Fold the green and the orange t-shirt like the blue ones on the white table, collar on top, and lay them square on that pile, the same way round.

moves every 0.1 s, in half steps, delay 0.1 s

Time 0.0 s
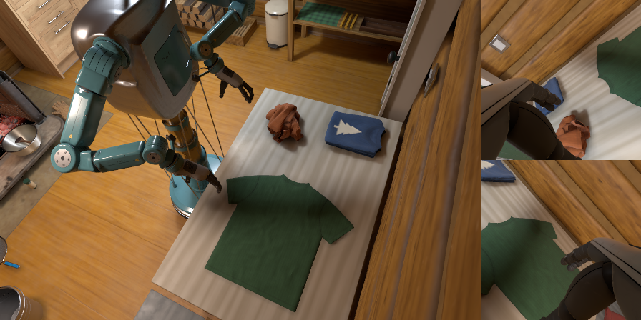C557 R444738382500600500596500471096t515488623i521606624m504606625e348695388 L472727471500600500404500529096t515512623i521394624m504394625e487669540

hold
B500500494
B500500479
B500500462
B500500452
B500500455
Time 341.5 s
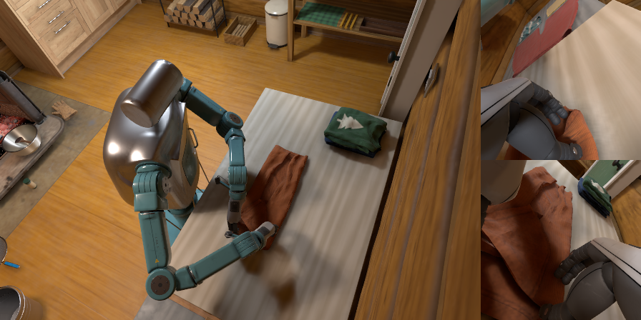C557 R493800353500600500567500574042t515518624i521575625m504576625e413753305 L464800371500600500514500599041t515481625i521425626m504425625e461763465

hold
hold
R500506502 L500506500
R497510503 L498510500e506494501
R497514505498502500500 L498514500502502500500e508492502
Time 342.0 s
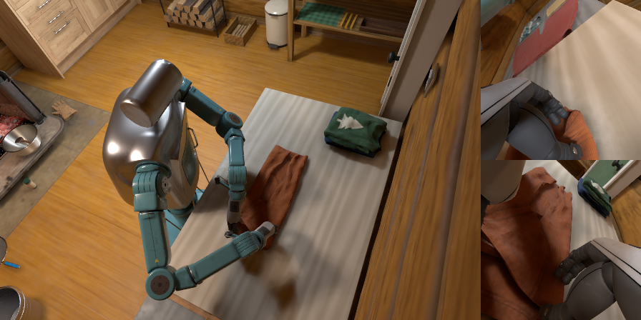C557 R493800354500600500567500574042t515518624i521575625m504576625e413753305 L464800371500600500514500599041t515481625i521425626m504425625e461763465

R497512505 L500512500e506492501
R499508504500500500500 L498508500500500500500e502496500
hold
hold
hold
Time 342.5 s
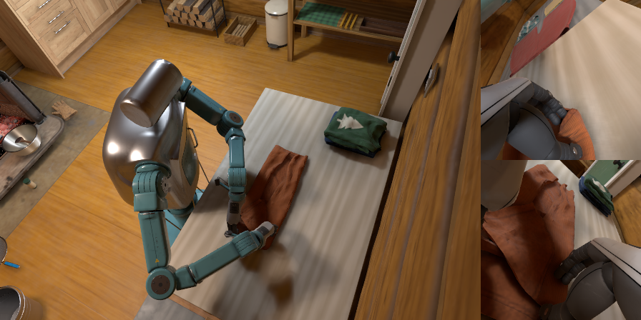C557 R492802355500600500568500574042t515518624i521575625m504576625e413754306 L463802371500600500515500599041t515481625i521425626m504425625e462761465

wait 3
R500502500 L500502500
R500504500 L500504500
R498508500 L502506500
R500508500 L500508500
R500506500 L500508500
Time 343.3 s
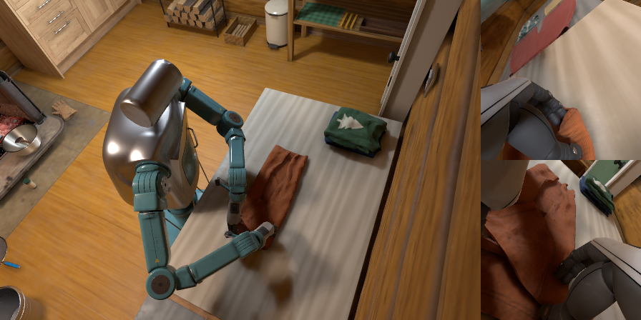C557 R492803355500600500568500574042t515518624i521575625m504576625e413755306 L464803371500600500515500599041t515481625i521425626m504425625e462761465

R500504500 L500506500
R500504500 L500506500
R500506500 L500506500
L500506500
hold
Rm500500501
Li501500500
Ri500501501
hold
Li500499500
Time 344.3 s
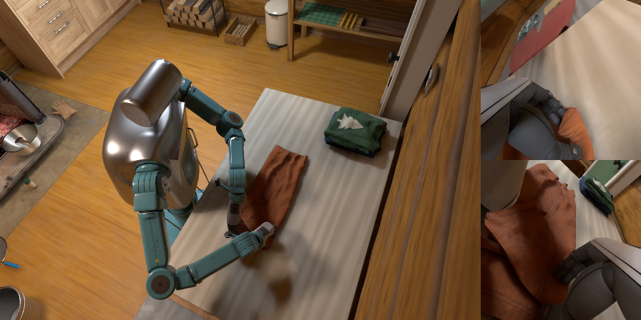C557 R492804355501600500568499574041t515518624i521574626m504575625e413755306 L463804371500600500515500599041t515482625i522425625m504425625e461762465

Ri500502500m500501500
Rt500505500i500494500m500495500 L501506502t500495500i500505500m500505500
R502506500 L501506504
R503506503i500494500m500495500 L501506504t500494500i500505500m500505500
Rt500504500i500493499m500495500 L501506504t500495500i500505500m500505500
R501508502i500493499m500495500 L501506504t500495500i500505500m500505500
R501506502t500503500i500494500m500495500 L501506506t500494500i500505500m500506500
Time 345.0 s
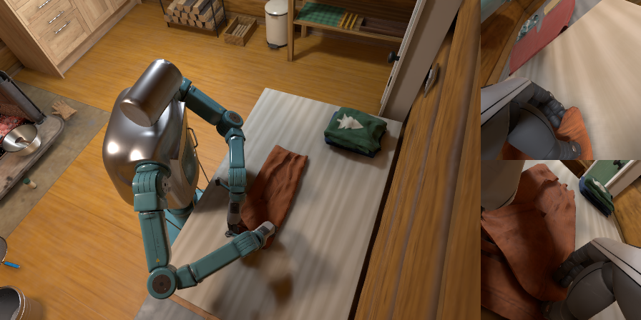C557 R493804355501600500568499574031t515523624i521568626m504569625e413756306 L463804372500600500515500599032t515478625i522431625m505431626e462762466

R503506503t500504500i500495500m500495500 L501506506t500494500i500506500m500506500
Ri500495500m500496500 L501506504t500494500i500506500m500506500
R502508500t500504500i500494500m500495500 L503508505t500493500i500506500m500506500
R502508500t499504500i500494500m500496500 L503508505t501493499i500506499m500506499
R503508503t499505500i500493499m500496500 L501506506t500492499i500506499m500506499
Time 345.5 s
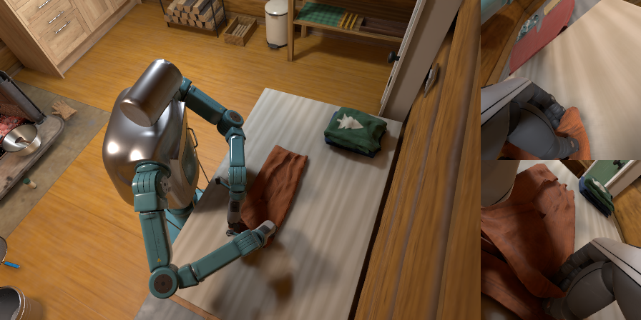C557 R494804356501600500568499574019t516527624i521561626m504561625e414757307 L464804373500600500515500599017t515472625i522440626m505439626e462762467

Rt499505500i500493499m500495500 L501506506t500493500i500506500m500506500
R501508502t500506500i500494500 L501506504m500505500
R501508502t500506500i500495500m500496501 L501508504t501493499i499505500m500506499
R503508503t499507499i500494499m500495500 L502508507t501492499i499506499m500507499
R503508503t499508499i500494498m500495500 L502506507t501496499i500507499m500507499
